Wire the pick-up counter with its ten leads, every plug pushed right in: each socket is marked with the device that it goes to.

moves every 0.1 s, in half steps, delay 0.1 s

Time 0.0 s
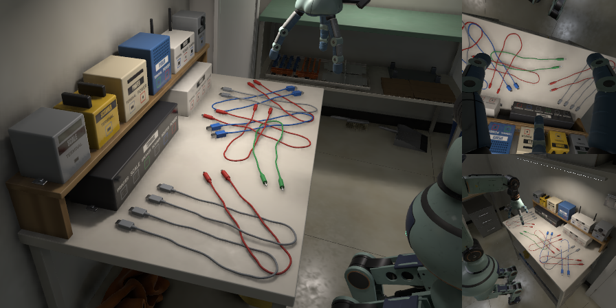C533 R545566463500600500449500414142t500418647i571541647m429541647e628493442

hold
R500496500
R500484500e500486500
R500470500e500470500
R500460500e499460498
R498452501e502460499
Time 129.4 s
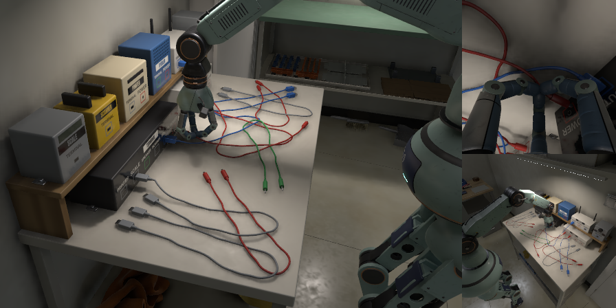C533 R480631487500600500403500525000t500493633i509505633m495503632e551522469

hold
hold
R497502503500502500500
R494506506499504498500
R492508507
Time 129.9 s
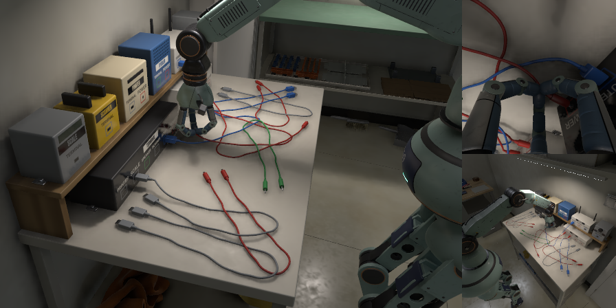C533 R479631488500600500404500528000t500493633i509505633m495503632e550523470

R494508506
R496506506
R496506506
R496504506
R496504506
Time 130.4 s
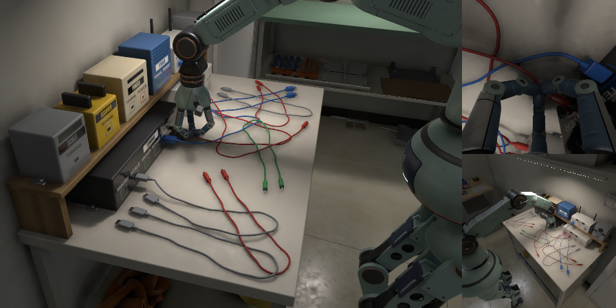C533 R478633490501600500404501528000t500493633i509505633m495503632e549526471

Rt500513490i481490484m516491485
R498502501t500515487i479488480m519489481
Rt500517485i476487477m522488477
Rt500519482i474485472m524487473
Rt500521480i472484469m526485469
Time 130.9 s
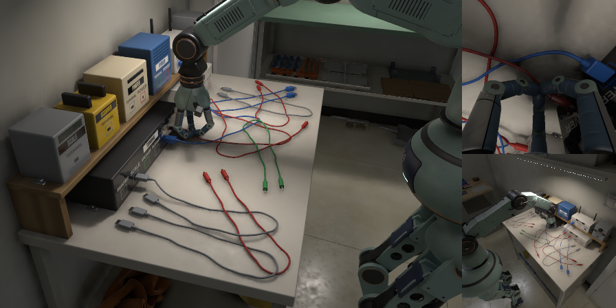C533 R478634490501600500404501528000t500493633i509504633m494503632e549527471

R498498501501500502500t500523477i470483464m528484465
R497494499502504506500t500523478i470483465
R497492497503506508500
R496490495503506508500
R494490496503506508500
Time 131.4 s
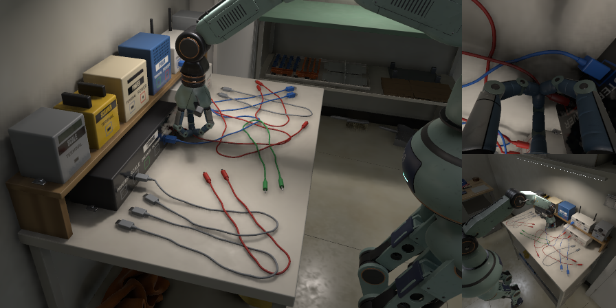C533 R477632490496600502405496532000t500494633i508504633m494503632e550523470

R491494499
R488498502
R486500503
R484498504
R484498504
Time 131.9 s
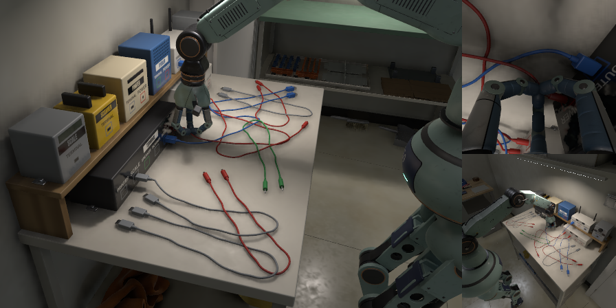C533 R476631490495600502406494533000t500493633i508504633m494502632e550524470

R484500504
R482500504501500502500
R481500505t500524477
R482504504
hold
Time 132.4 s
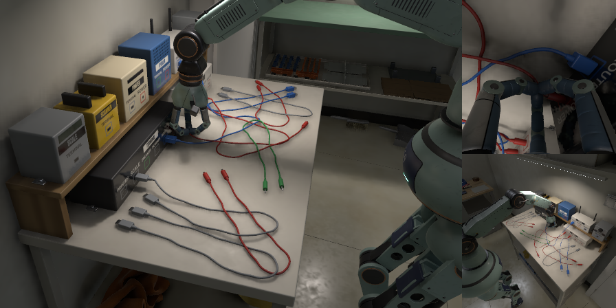C533 R475632490495600502406494533000t500492633i508502633m494500632e550525470

R484496502
R485492501
R490494502
R496498501
R501498502
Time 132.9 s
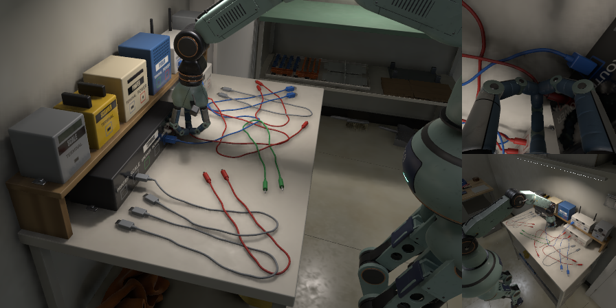C533 R475632490494600502406494533000t500492633i508502633m494501632e550524470

R503498501
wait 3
Rt500521481i474487470m525488471
Rt500508491i486494486m512495487
Rt500493499i503504497m495505498
Rt500488499i508507499m490508500
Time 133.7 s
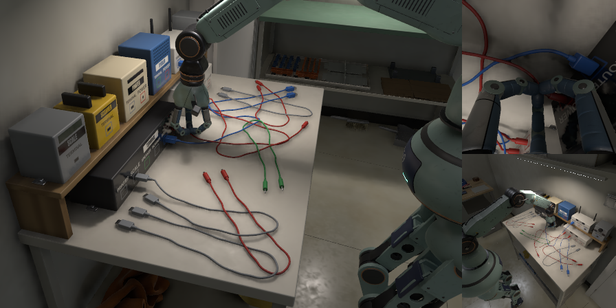C533 R475631490494600503406494533000t500492633i509503633m494501632e550523470

Rt500487501i509508500m488510502
Rm491506503
Rt500498501i503502501m497502501
Rt500501500
Ri499499500
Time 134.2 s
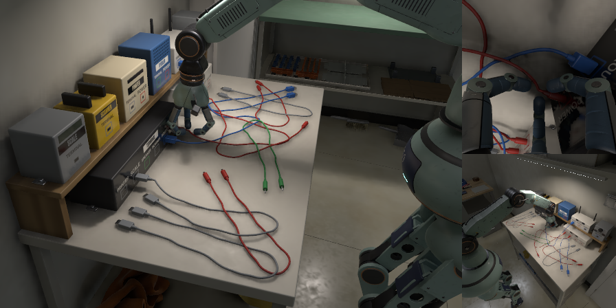C533 R475631490494600503406493533023t500480632i517510632m483510632e550523470

Ri499499500
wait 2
R506492498
R514480497
R523460494
R537444491
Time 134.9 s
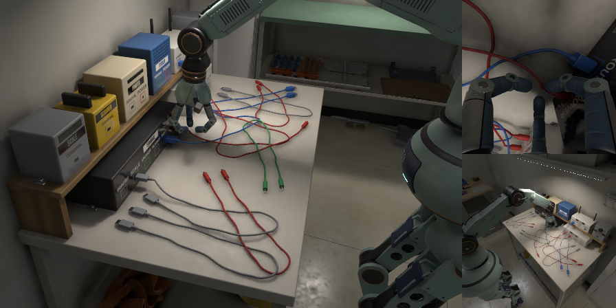C533 R478627489494600503406493533023t500481632i516510632m483510632e552517469

R557438492499508498500
R574448499497520499500
R595468510495538498500
R612488521495554498500
R622500526495562498500
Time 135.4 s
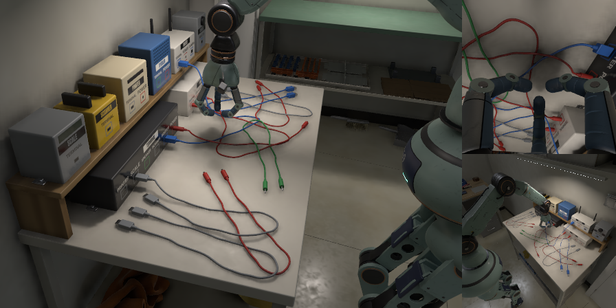C533 R500616490494600502418495557023t500481632i516510632m483510632e565496469

R627506528495568498500
R627508528496570495500
R627506528496568495500
R627506528496568495500
R627508528497568497500
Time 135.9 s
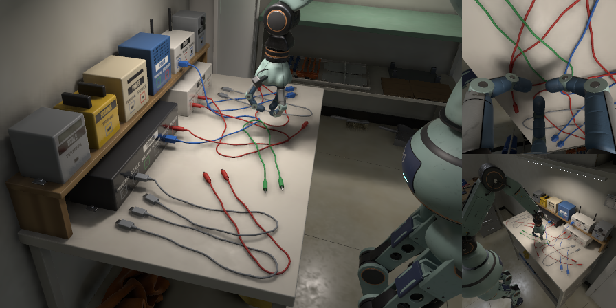C533 R536618497497600500469499595022t500481632i516510632m483510632e580483474

R627508528499570496500
R623510528501568496500
R597524522501554496500
R569536515499538496500
R537536508499520496500
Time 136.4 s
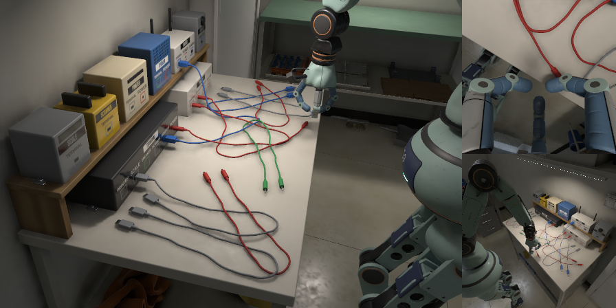C533 R565623503499600500523501597022t500481632i516510632m483510632e588480482

R511528502501506497500
R502516499
R500506500
R500500500500500500500
hold
hold
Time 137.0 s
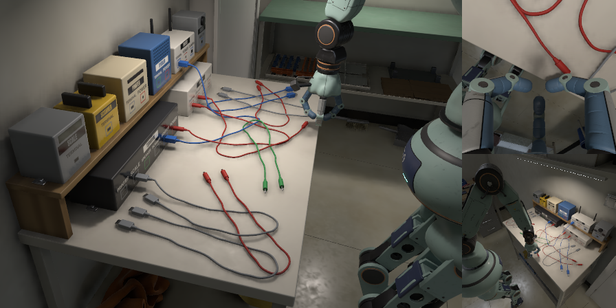C533 R566627503500600500526500596022t500481632i516510632m483510632e586483484

R485506501500502500500
R472516504500506500500t500505497i494496496m506496496
R457526505500508500500t500503500i498499500m502498500
R453530506500508500500t500506497i491495495m509495495
R467532503500506500500t500498501i501501501m499501501
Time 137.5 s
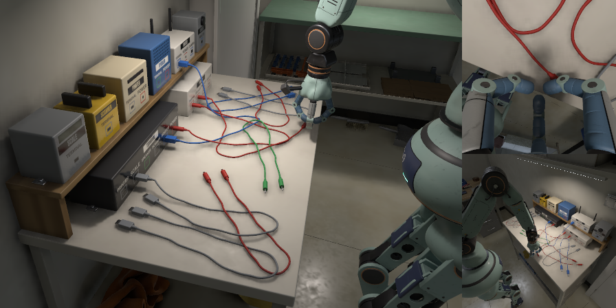C533 R558632504501600500531500595014t500484631i512507631m487507631e580488485

R485530501t500505498i493496496m507496496
R494520500t500498502i504502503m496502503
R498514501
hold
Ri505503504
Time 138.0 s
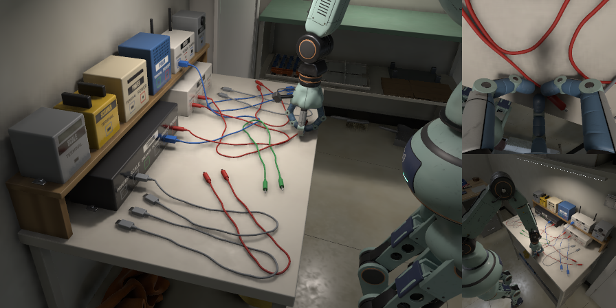C533 R556637505500600500532500595013t500484632i511506629m487508632e577492487

Ri506504505
hold
Rt500499501i502502502
Rt500505501i497499501m504498501
Ri496498501
hold
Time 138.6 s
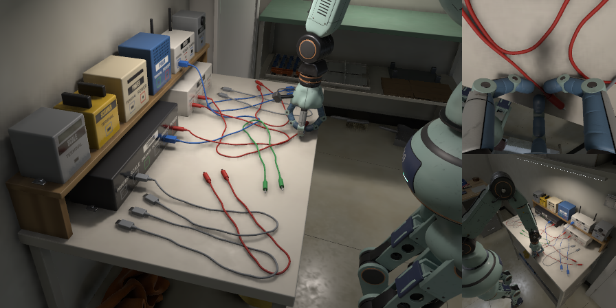C533 R556637505500600500532500595013t500486632i513508633m488507633e577492487

R502504499t500504500i496497500m504498500
Rt500504500i496497500m504497500
Rt500504500i496498500m504498500
Rt500505500i496497500m504498500
Rt500500499i495497500m505497500
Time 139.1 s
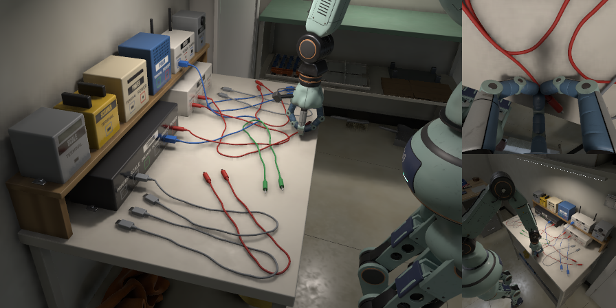C533 R556637505500600500532500595003t500491633i509505633m492504633e577492487

Rt500500499i499499499m503498499
Rt500505496i494496495m507496495
Rt500511493i487493489m513493489
Rt500516489i481490483m518490483
Ri482490484
